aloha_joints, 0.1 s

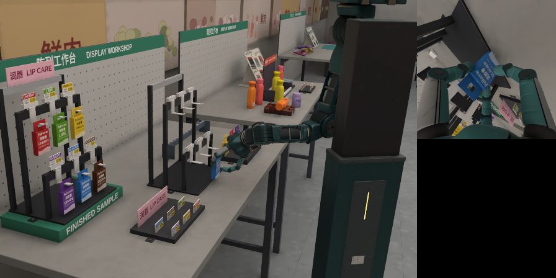R joints -105 7 88 -66 -86 -61, 132 443 80, 32 53 -78, -95 11 -31, 48, tips 0 -37 152, 21 12 149, -31 18 152. Torso joints 803. Base. Camera -1390 772 700, 93 -17 -32, -17 -98 3
[-1.832, 0.116, 1.538, -1.147, -1.496, -1.064, 0.32, 0.000, -0.037, 0.152, 0.021, 0.012, 0.149, -0.031, 0.018, 0.152, 0.803, 0.000, 0.000, 0.000]

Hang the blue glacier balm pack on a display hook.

[-1.831, 0.123, 1.531, -1.143, -1.492, -1.061, 0.22, 0.000, -0.027, 0.150, 0.020, 0.012, 0.149, -0.020, 0.011, 0.149, 0.803, 0.000, 0.000, 0.000]
